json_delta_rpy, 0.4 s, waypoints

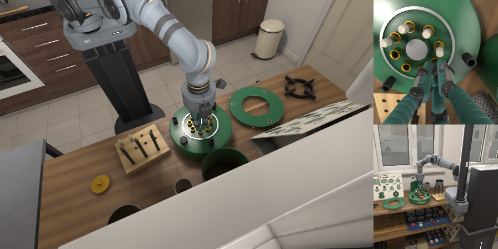R 652 271 121, 0 0 -100, 59 80 0, 11. Base. Camera 1011 122 687, -56 15 -82, 38 92 -9

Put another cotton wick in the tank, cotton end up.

{"arm": {"position": {"x": 0.2, "y": 0.0, "z": -1.0}, "grip": 0.20}, "base": {"forward": 0.0, "left": -0.1, "turn_left": 0.0}}
